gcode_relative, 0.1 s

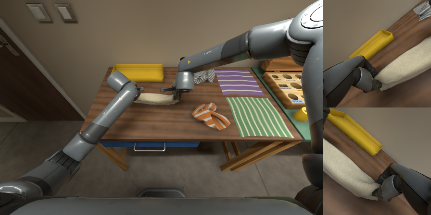R 613 -75 894, 1 -1 -100, 100 1 1, 0, tips 15 37 124, 24 50 125, 6 51 125, -13 47 121. L 616 158 893, 0 0 -100, -100 0 0, 0, tips 15 -39 124, 24 -51 125, 6 -47 125, -13 -48 121. Base. Head 0 52. Camera 125 0 1416, 62 0 -79, 0 -100 0

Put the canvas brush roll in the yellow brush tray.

T1 G91 G1 X-0.9 Y0.1 Z3.0
T2 G91 G1 X0.2 Y0.6 Z3.0
